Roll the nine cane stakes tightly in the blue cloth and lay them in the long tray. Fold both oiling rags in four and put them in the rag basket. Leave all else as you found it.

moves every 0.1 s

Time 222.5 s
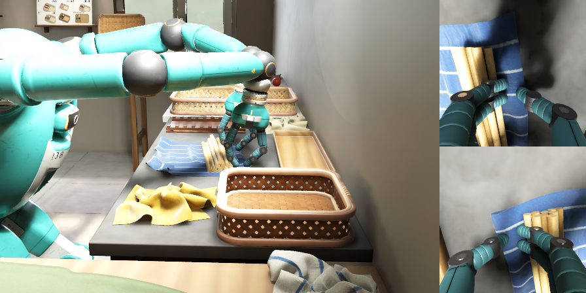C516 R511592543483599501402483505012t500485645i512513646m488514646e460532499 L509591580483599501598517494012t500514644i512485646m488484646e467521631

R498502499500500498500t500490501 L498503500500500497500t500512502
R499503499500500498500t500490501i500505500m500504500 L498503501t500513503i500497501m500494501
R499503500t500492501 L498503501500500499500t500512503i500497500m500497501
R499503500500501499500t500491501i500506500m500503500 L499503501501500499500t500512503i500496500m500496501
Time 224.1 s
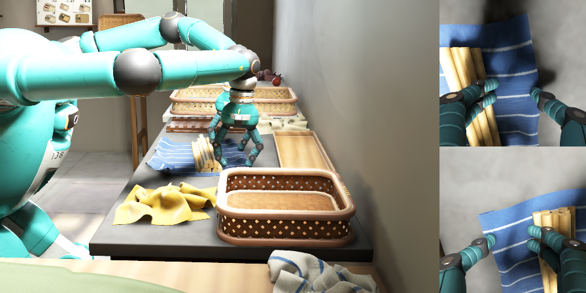C516 R507592543492600501400492505044t500467646i512528646m488528647e458530491 L505591580492600500600508494046t500534645i512472647m488469646e465516637

R499503499500500500500i500503500 L499504501500500500500
Ri500504500m500502500 L499504501t500505501i500498500
R500503500t500497500i500502500 L499504501t500504501
Rm500501500 Lt500503501m500499500
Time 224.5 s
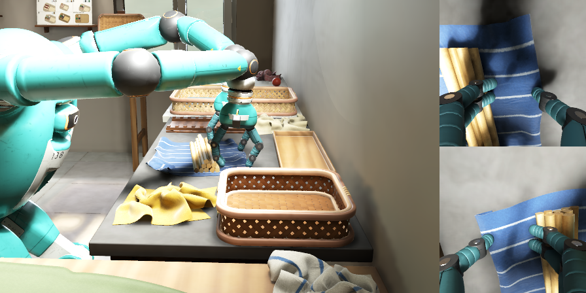C516 R507592543493600501400493505049t500464645i512531646m488530647e458530490 L504591580493600500600507494050t500536646i512470647m488467647e465515638

Rt500499501 Lt500502501
Rt500500501 Lt500501501m500500499
Rt500501501 Lt500500501m500501500
hold
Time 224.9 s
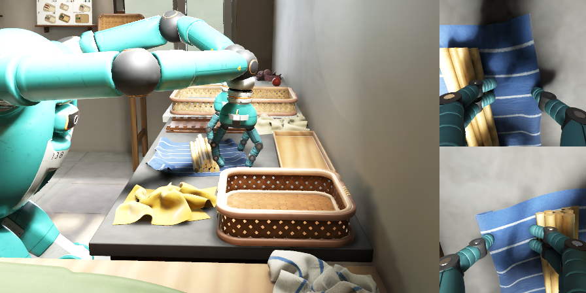C516 R507592543493600501400493505049t500465646i512531646m488531647e458530490 L504591580493600500600507494050t500535646i512469647m488467647e465515638

Rt500502500 Lt500499500m500502500
hold
Rt500502500 Lt500499500
Rt500502500 L499504501501500501500t500498500
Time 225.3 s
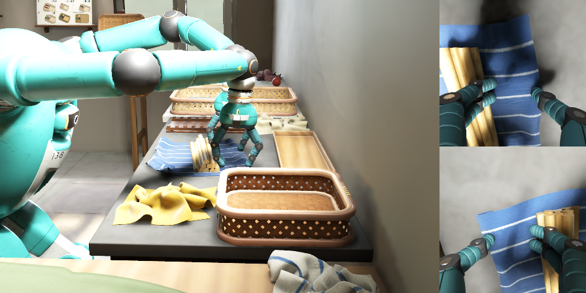C516 R507592543493600501400493505048t500466646i512531646m488531647e458530490 L504591580493600500600507494048t500535646i512469647m488469647e465515638

Rt500503500
Rt500501500 Lt500497500m500501500
Rt500504499i500497499m500497499 L500504501t500496499i500503499m500503499
R501503500t500508498i500494499m500494499 L501504501500500502500t500496500i500503500m500503500
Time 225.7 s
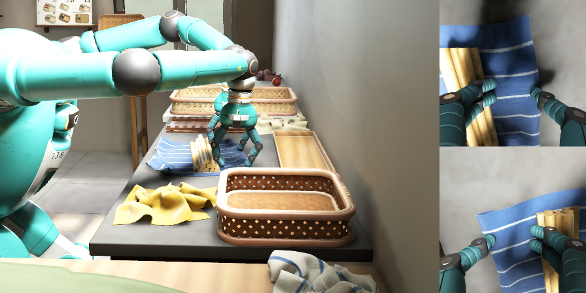C516 R507592543493600501400493505046t500467645i512531646m488530646e458530490 L505591580494600500600506494046t500533646i512470646m488470646e465515638

R502503500500500502500t500513497i500490498m500490498 L501504501500500503500t500496500
R502502500500500503500t500512497i500490498m500490498 L501503500t500492498i500506499m500506499
R503501500500500503500t500499502i500500501m500499501 L502504500501500503500t500495500i500503500m500504500
R504500500500500502500t500499502i500500501m500500501 L502503500501500504500t500498500m500501500
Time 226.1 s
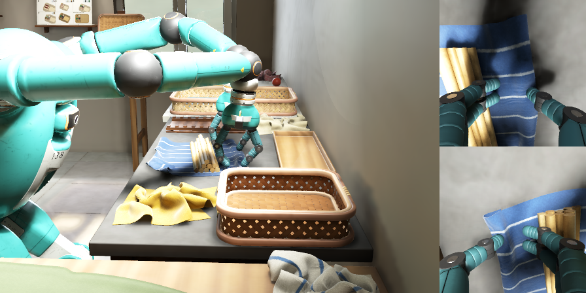C516 R508593543490600501401490505025t500479643i512522645m488521645e459531492 L506591580491600500599509494035t500527644i512475646m488474646e465516637

R503500500500500502500t500503500i500497500m500497500 L502503501t500495499i500505499m500505499
R503501500500500502500t500501502i500497501m500498501 L503503501500500502500t500497501i500504500m500504500
R504501500t500498501i500500501m500501501 L503503501500500502500
R503501500500500501500t500501500i500499500m500499500 L502503500500500502500t500499502i500503501m500503501
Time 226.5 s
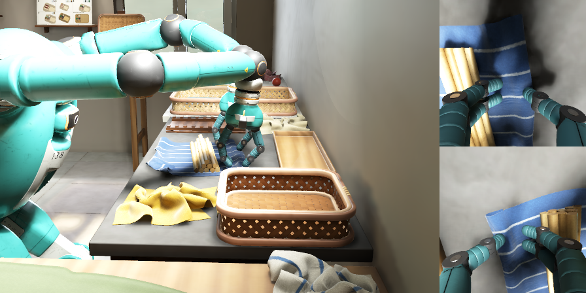C516 R509592543488599501401488505023t500481644i512521646m488521646e459531495 L507591580489599500599511494027t500522644i512478646m488478646e466518635

R503502499t500500501i500498500m500497500 L502503500t500498502i500503501m500503501
R503502499500500501500m500498500 L502504500500499502500t500497501i500504500m500504500
R503502500t500505499i500495499m500495499 L502504500501500501500t500497501i500504500m500504500
R502502500500500499500t500501501i500496500m500496500 L501504501501500499500t500497499i500504499m500503499
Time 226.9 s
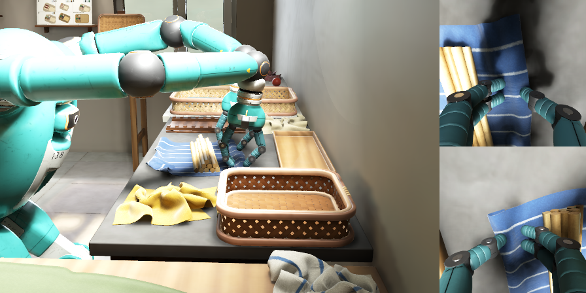C516 R510592543487599501401487506018t500484644i512519646m488519646e460532496 L508591580488599500599512494019t500518645i512482647m488482646e466519634

R500502500500500497500t500498501i500499500m500499500 L499505501500500498500t500499501i500503500m500503500
R498502500499500497500t500501501i500499500m500498500 L497504501500500498500t500497499i500503499m500503499
R498502500499500498500t500500502i500498501m500498501 L497504501500500498500t500500501i500502500m500502500
R498502499500500498500t500500501i500499500m500499500 L497504501t500499500i500502500m500502500
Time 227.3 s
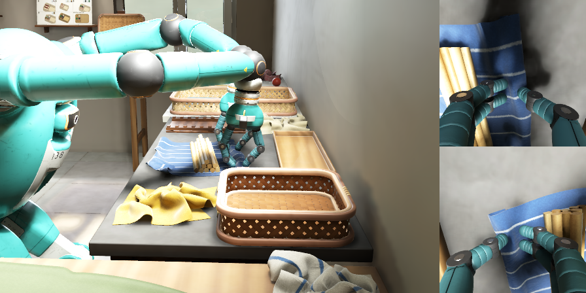C516 R510592543491600500401491505014t500485644i512517646m488516646e459531494 L508591580492600500600508494013t500515644i512485646m488485646e466517636

R498502499t500506498i500494498m500494498 Lt500494498i500506498m500505498
R497503499t500503501i500496500m500496500 L497504500t500498501i500504500m500504500
R498503500t500502501 L497503500500500500500i500502501m500503501
R498502500500500500500t500501502i500498501m500498501 L496502501t500500503i500502502
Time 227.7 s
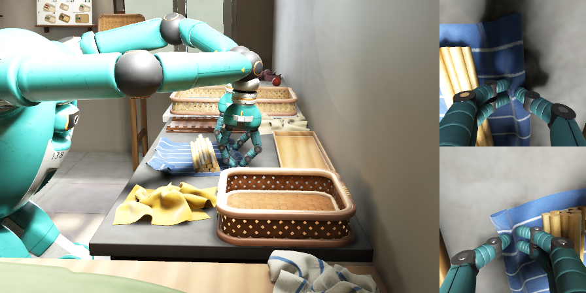C516 R509592543492600501400492506006t500489644i512513646m488512646e459531492 L507591580493600500600507494005t500511644i512489646m488488646e466517637

R497502500t500503501i500496500m500496500 L496503501t500499502i500503501m500503501
R497503500500500500500i500496500m500495500 L497504501t500497501i500505500m500505500
R498503500t500504500i500496500m500495500 L498504501501500500500t500496501i500506500m500505500
R498503500t500504501i500496501m500495500 L498504501t500496501i500506500m500506500
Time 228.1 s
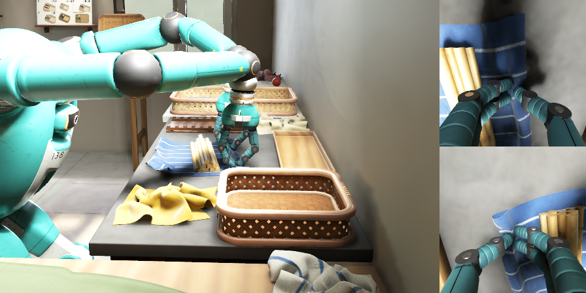C516 R508592543493600501400493505000t500493645i512509646m488509647e458531491 L506591580493600500600507494000t500508645i512493647m488492647e465516637

Ri500496501m500494500 Lt500496501i500506500m500506500
Rt500499500i500495500m500493499 L498505501t500501500i500506499m500506499
Rt500498500i500493499m500492499 Lt500495498i500506498m500505498
Rt500504498i500496498m500494497 Lt500488494i500511495m500510495
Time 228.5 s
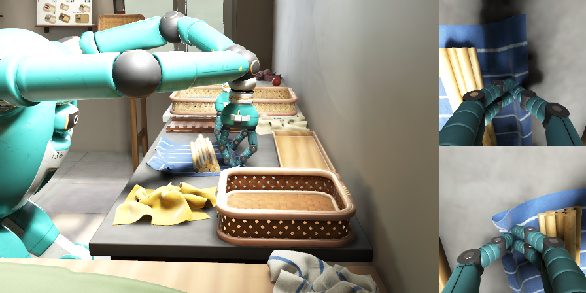C516 R508592543493600501400493506000t500493646i512506648m488506648e458531491 L505591581494600500600506494000t500509646i512495648m488495648e465516638

Rt500512495i500492496m500490495 Lt500481491i500514492m500514493
Rt500518492i500488494m500486493 Lt500480490i500516492m500514493
Rt500519491i500486493m500485492 Li500515492
Lt500482491
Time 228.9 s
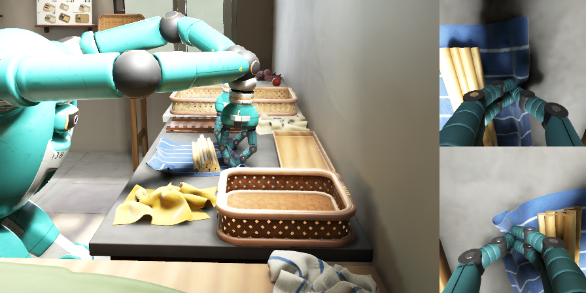C516 R508592543493600501400493506000t500495645i512505647m488505648e458531491 L505591581494600500600506494000t500506645i512497647m488496647e465516638

Rt500517491
R500503500 L500504500
R500501500 L500503500500500500500
R500499500500500499500 L500501500
R500496500500500498500 L500497501500500499500
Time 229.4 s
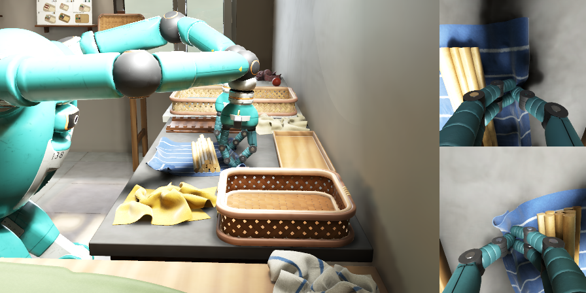C516 R508592543493600501400493505000t500495645i512505647m488506648e458531491 L505591581494600500600506494000t500506645i512497647m488496647e465516638

R499492500500500498500 L500493500500500498500
R499489500500500497500 L500490500500500497500
R499489500500500497500e499490498 L500489500500500497500
R499490500500500498500 L500489501500500498500
